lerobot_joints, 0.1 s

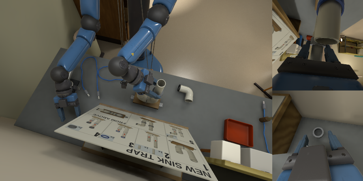R joints 23 22 73 25 -51 -34, 702 -399 71, 76 4 -64, 5 -100 0, 70. L joints -34 45 54 -51 -109 94, 628 37 189, 22 73 -64, -96 29 0, 50. Torso joints 732. Base. Camera 850 -79 767, -37 3 -93, 6 100 0
{"right_j1.pos": 23.0, "right_j2.pos": 22.0, "right_j3.pos": 73.3, "right_j4.pos": 25.4, "right_j5.pos": -51.1, "right_j6.pos": -34.2, "right_grip.pos": 74, "left_j1.pos": -34.5, "left_j2.pos": 45.3, "left_j3.pos": 54.0, "left_j4.pos": -50.8, "left_j5.pos": -109.3, "left_j6.pos": 94.0, "left_grip.pos": 53, "t1.pos": 732.3, "forward.pos": 0.0, "left.pos": 0.0, "turn_left.pos": 0.0}

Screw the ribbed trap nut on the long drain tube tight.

{"right_j1.pos": 23.0, "right_j2.pos": 22.0, "right_j3.pos": 73.2, "right_j4.pos": 25.4, "right_j5.pos": -51.1, "right_j6.pos": -34.2, "right_grip.pos": 74, "left_j1.pos": -35.3, "left_j2.pos": 36.1, "left_j3.pos": 70.6, "left_j4.pos": -51.7, "left_j5.pos": -102.7, "left_j6.pos": 78.7, "left_grip.pos": 43, "t1.pos": 732.2, "forward.pos": -0.1, "left.pos": 0.0, "turn_left.pos": 0.0}
